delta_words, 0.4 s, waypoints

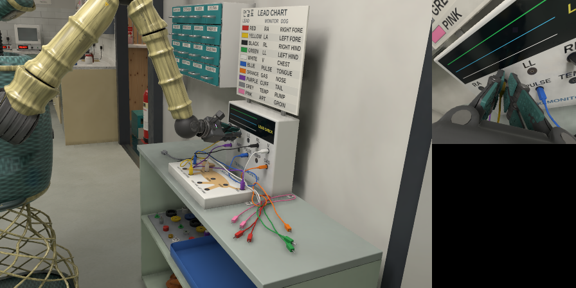R 83 389 1448, 73 25 63, 30 71 -63, 11. Base. Camera 1328, 1 29 96, 100 -4 0

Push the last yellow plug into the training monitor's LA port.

R left 2 down 2 away 3 tipaway 1 cw 3 tipright 3 close 11 B500500500
